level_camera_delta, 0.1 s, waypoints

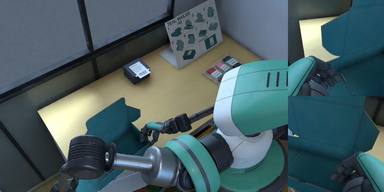R 6 1087 598, -38 85 -36, -66 2 75, 23, tips 15 29 124, 21 66 125, 4 69 125, -13 67 122, -28 70 109. L -229 1094 466, 55 79 26, 54 -11 -83, 35, tips 15 -22 124, 21 -72 125, 4 -72 125, -12 -72 122, -28 -75 109. Base. Camera 1205, 0 78 62, 100 0 0

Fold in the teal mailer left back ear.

R488504489499500502499t500501500i500500500m500498500r500499500l500500500 L471497492496499505508t500504500i500497500m500497500r500498500l500497500 B500500500
